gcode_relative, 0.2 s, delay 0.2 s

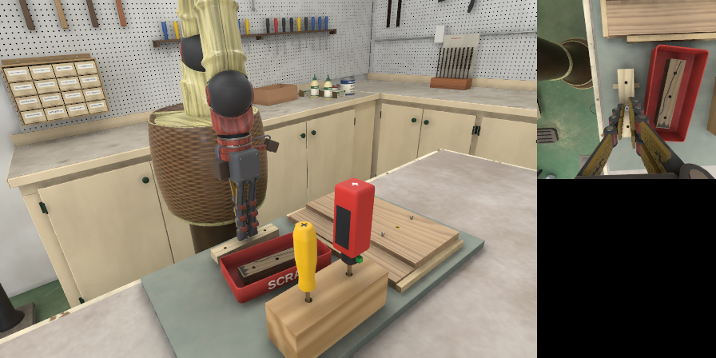R 416 -285 73, 1 -2 -100, 95 -30 2, 8. Base. Camera 821 -686 435, -58 71 -41, 79 61 -7

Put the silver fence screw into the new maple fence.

G91 G1 X0.2 Y0.2 Z-1.1 A0.0 B0.0 C0.0 S8.3
